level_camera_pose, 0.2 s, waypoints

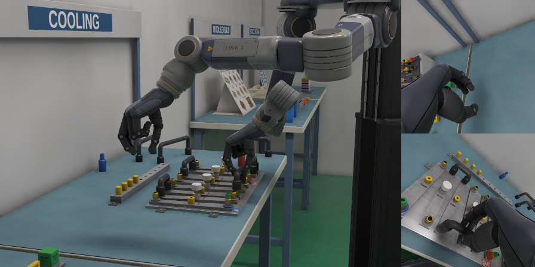R 108 360 1444, 0 100 1, -95 0 30, 12, tips 15 33 125, 24 60 126, 6 61 125, -10 42 58, -21 41 53. L -130 243 1177, 0 100 0, 97 0 24, 26, tips 15 -26 124, 24 -67 126, 7 -68 126, -9 -40 65, -22 -38 59. Base. Camera 440, 0 18 98, 100 0 0
R527590611500600501405500530012t500500500i500500500m500500500r500500500l500500500 L467561544500600500597500524026t500500500i500500500m500500500r500500500l500500500 B500500500

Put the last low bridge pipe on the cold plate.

R527592611500600501405500530000t501508497i498495498m500496498l501500500 Lt500499500
